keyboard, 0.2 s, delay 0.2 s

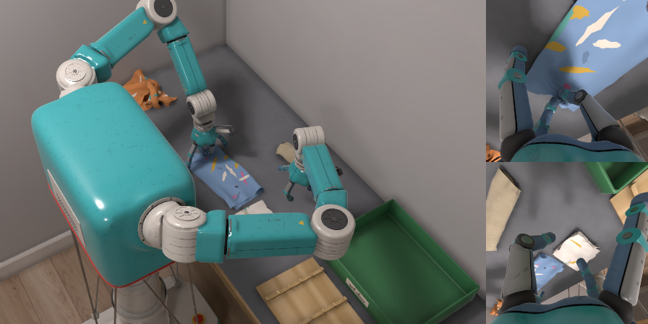R 184 1335 1038, -1 100 1, -83 -1 -56, 50, tips 0 -32 123, 96 0 109, 0 32 123, -95 0 110. L -87 1455 1277, 5 100 -5, 64 -7 -76, 0, tips 0 -8 119, 76 0 122, 0 -21 120, -75 0 122. Base. Camera 1484, 1 76 65, 100 -2 0

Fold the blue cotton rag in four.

-
